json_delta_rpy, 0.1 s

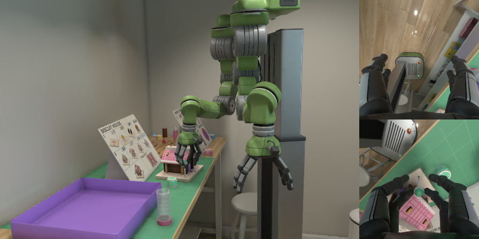R 305 25 90, 7 -10 -99, 86 51 1, 40, tips 18 -28 147, 18 28 147, -18 18 149, -18 -19 149. L 132 494 156, 0 0 -100, 100 1 0, 126, tips 18 74 147, 18 -74 147, -18 -74 147, -18 74 147. Base. Camera 428 1319 496, -7 -98 -16, -100 8 -3

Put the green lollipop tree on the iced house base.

{"right": {"position": {"x": -0.9, "y": 0.5, "z": -1.0}, "grip": 0.32}}
